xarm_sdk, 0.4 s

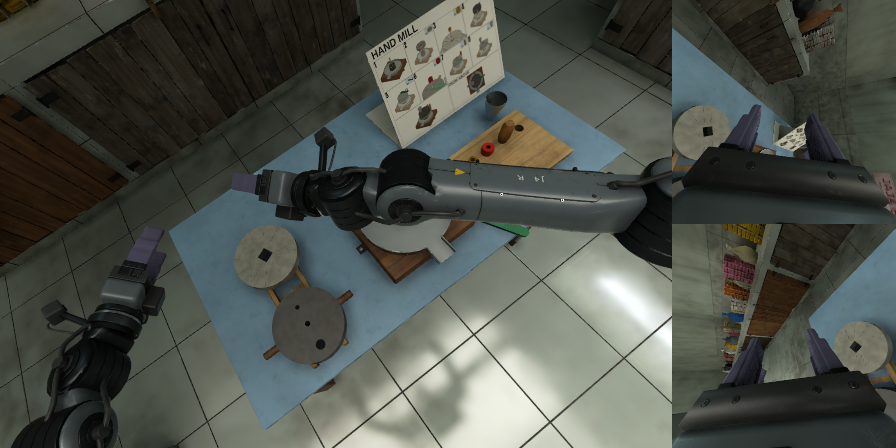R 794 24 399, 83 44 -36, -7 -56 -83, 62. L 815 227 397, 78 -55 -30, -7 -55 83, 62. Base. Camera 419 20 867, 42 -11 -90, -58 -79 -18
right.set_servo_cartesian([794.3, 23.8, 399.1, -113.5, -25.4, -51.6])
right.set_gripper_position(561)
left.set_servo_cartesian([815.3, 226.8, 397.0, 109.7, -27.9, 45.5])
left.set_gripper_position(561)
base.move(0.0, 0.0, 0.0)

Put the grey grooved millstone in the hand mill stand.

right.set_servo_cartesian([794.1, 23.8, 369.8, -113.5, -25.4, -51.6])
left.set_servo_cartesian([815.3, 226.7, 366.9, 109.7, -27.9, 45.5])
base.move(-0.3, 0.0, 0.0)
